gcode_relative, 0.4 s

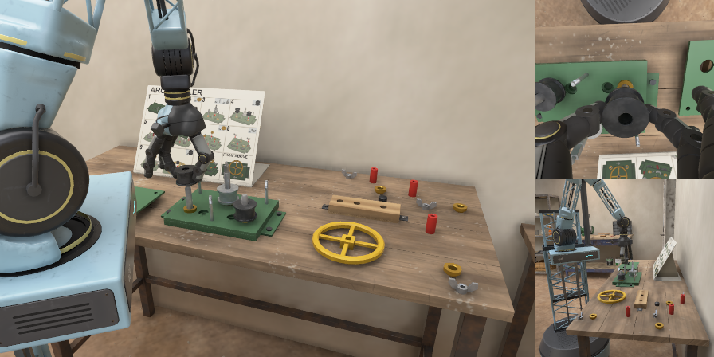R 288 392 131, 1 0 -100, -77 64 -1, 40, tips 0 -33 175, 30 95 176, 0 31 178, -30 98 175. Base. Camera 244 -537 510, 24 88 -40, 96 -27 -1

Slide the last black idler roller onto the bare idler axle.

G91 G1 X0.4 Y-1.6 Z-15.0 A1.6 B1.5 C0.0 S25.3
